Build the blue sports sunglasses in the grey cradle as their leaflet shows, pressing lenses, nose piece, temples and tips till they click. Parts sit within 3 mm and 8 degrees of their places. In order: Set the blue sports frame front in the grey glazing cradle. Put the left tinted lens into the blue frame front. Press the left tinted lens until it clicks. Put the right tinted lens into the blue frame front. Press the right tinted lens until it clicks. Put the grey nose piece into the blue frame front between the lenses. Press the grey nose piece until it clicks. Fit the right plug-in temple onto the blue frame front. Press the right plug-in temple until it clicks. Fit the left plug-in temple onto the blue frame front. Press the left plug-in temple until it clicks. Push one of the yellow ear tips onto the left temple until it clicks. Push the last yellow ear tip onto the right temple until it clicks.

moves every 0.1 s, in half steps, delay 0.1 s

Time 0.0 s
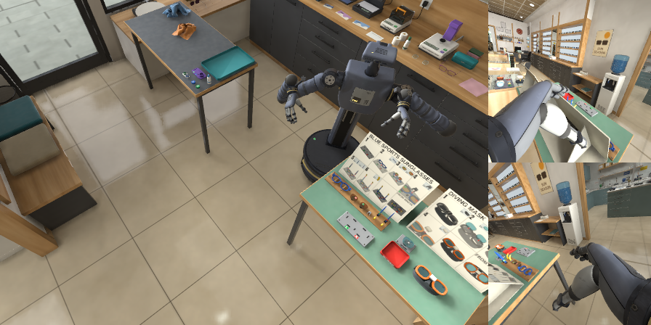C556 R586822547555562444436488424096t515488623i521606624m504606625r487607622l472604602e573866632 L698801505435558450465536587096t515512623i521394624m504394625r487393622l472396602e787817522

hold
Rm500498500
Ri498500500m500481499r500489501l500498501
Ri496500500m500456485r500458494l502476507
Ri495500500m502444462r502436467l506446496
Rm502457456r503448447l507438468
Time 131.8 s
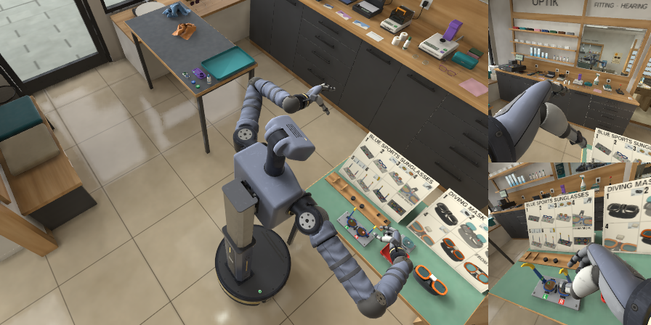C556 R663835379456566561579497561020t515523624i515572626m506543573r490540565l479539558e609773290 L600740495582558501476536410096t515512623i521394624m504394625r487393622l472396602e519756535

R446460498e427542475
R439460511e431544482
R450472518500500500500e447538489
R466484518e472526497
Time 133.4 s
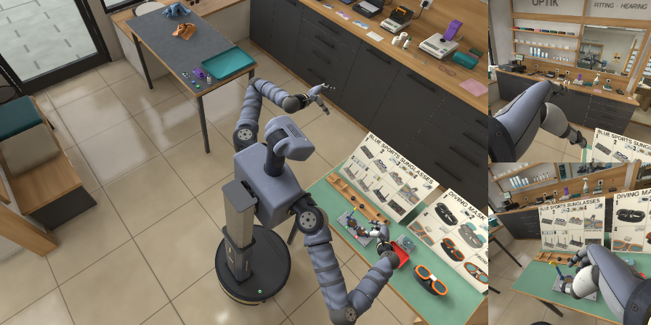C556 R647825381456566561580496560020t515523624i515572626m506543574r490540566l478539560e589785284 L600740495582558501476536410096t515512623i521394624m504394625r487393622l472396602e519756535

done
